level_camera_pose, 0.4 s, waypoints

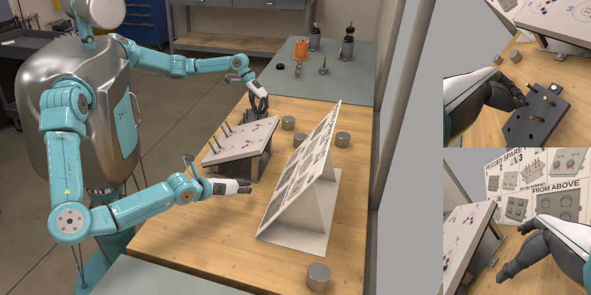R 8 703 903, 15 53 83, 97 6 -21, 96, tips 15 -12 123, 21 106 124, 4 106 125. L 135 697 1378, 0 100 0, -80 0 60, 0, tips 15 -40 124, 21 -49 125, 3 -54 126. Base. Camera 1620, -1 53 85, 100 3 0
R502676476515553583597506479096t500500500i500500500m500500500 L534674595500600500420500560000t500500500i500500500m500500500 B500500500

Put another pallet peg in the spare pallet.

L533659591502600500420502560000t500496499i500501500m501503499
